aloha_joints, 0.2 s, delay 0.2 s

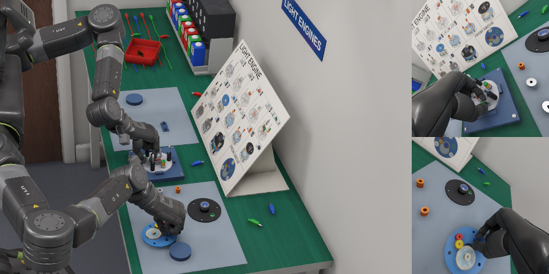R joints 125 75 -124 129 53 -63 72, 458 -310 23, 0 0 -100, 99 -12 0, 0, tips 15 38 125, 16 55 126, 7 44 68, -10 41 60, -21 40 54. L joints 116 6 -108 113 62 -91 122, 452 -36 45, 9 3 -100, -98 -19 -10, 0, tips 14 -37 125, 19 -57 126, 7 -45 63, -10 -43 56, -22 -42 51. Torso joints 178. Base. Camera 163 -1469 1246, 24 76 -60, 97 -25 8
[2.030, 0.097, -1.879, 1.979, 1.080, -1.580, 2.124, 0.00, 0.014, -0.037, 0.125, 0.019, -0.057, 0.126, 0.007, -0.045, 0.063, -0.010, -0.043, 0.056, -0.022, -0.042, 0.051, 2.190, 1.302, -2.173, 2.259, 0.927, -1.096, 1.259, 0.00, 0.015, 0.038, 0.125, 0.016, 0.055, 0.126, 0.007, 0.044, 0.068, -0.010, 0.041, 0.060, -0.021, 0.040, 0.054, 0.178, 0.000, 0.000, 0.000]

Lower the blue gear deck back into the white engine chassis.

[2.030, 0.096, -1.879, 1.979, 1.080, -1.581, 2.124, 0.00, 0.015, -0.043, 0.125, 0.016, -0.053, 0.126, 0.006, -0.044, 0.075, -0.010, -0.040, 0.066, -0.021, -0.039, 0.060, 2.190, 1.302, -2.172, 2.259, 0.927, -1.097, 1.258, 0.00, 0.015, 0.042, 0.123, 0.017, 0.051, 0.124, 0.007, 0.044, 0.068, -0.010, 0.041, 0.060, -0.022, 0.040, 0.054, 0.178, 0.000, 0.000, 0.000]
